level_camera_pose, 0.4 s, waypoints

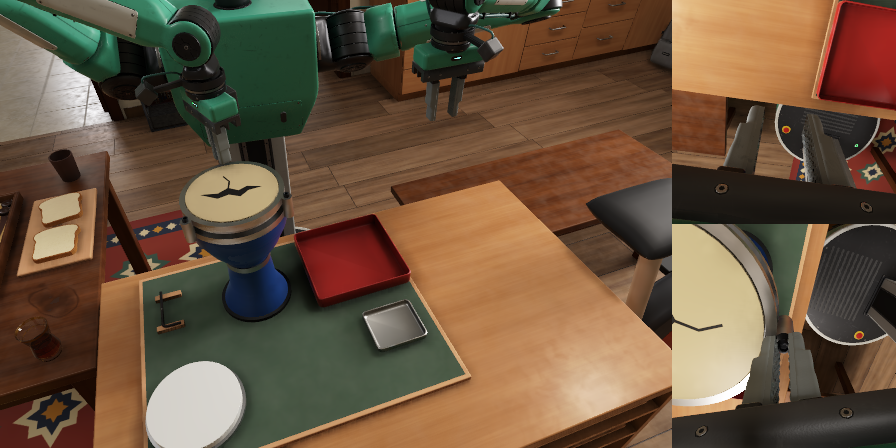R -222 456 689, 0 100 0, -64 0 77, 9. L 176 419 751, 0 100 1, -96 1 -30, 32. Base. Camera 753, -3 68 74, 100 4 0
R444614422500600500436500577009 L544605438500600501404501470032 B500500500

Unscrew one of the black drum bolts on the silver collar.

R444614422500600500400500499000
